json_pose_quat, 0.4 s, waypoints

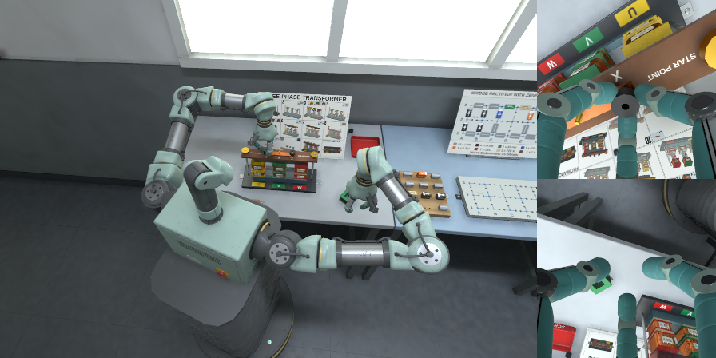R 333 -360 249, 1 0 -100, -13 99 0, 33, tips 0 -25 146, 21 12 147, -21 13 146. L 471 52 204, -2 0 -100, -33 94 1, 18, tips 0 17 146, 15 -9 146, -15 -8 145. Base. Camera -287 -358 1175, 52 28 -81, 43 -90 -3
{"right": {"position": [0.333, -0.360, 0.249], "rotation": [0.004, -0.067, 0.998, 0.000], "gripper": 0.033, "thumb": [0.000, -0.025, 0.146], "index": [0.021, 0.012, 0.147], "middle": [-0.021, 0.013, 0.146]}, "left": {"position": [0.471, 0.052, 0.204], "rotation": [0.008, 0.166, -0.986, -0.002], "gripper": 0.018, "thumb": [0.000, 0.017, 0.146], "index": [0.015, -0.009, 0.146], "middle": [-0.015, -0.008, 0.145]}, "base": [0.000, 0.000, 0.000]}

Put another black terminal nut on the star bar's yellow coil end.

{"right": {"thumb": [0.000, -0.024, 0.146]}, "left": {"position": [0.471, 0.053, 0.201], "rotation": [0.008, -0.141, -0.990, -0.005], "gripper": 0.003, "thumb": [0.001, 0.007, 0.141], "index": [-0.001, 0.000, 0.137], "middle": [-0.001, -0.001, 0.138]}}
